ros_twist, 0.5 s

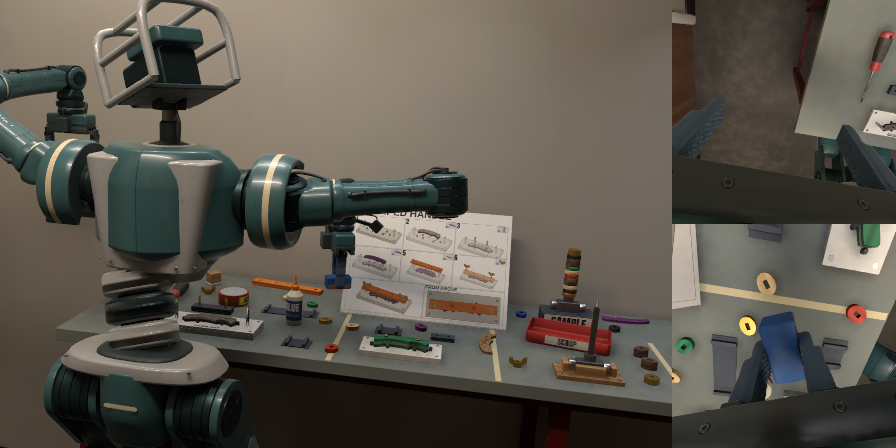R 336 -280 932, 1 0 -100, -91 -41 -1, 29. L 368 430 1155, 0 0 -100, 0 -100 0, 110. Base. Camera -1151 -572 1388, 96 20 -21, 21 -98 5

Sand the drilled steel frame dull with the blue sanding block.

right_twist: {linear: {x: -0.026, y: 0.242, z: 0.051}, angular: {x: 0.00, y: -0.01, z: 0.97}}
right_gripper: {position: 0.020}
left_twist: {linear: {x: 0.000, y: 0.000, z: 0.000}, angular: {x: 0.00, y: 0.00, z: 0.00}}
left_gripper: {position: 0.110}
cmd_vel: {linear: {x: 0.000, y: 0.000}, angular: {z: 0.000}}
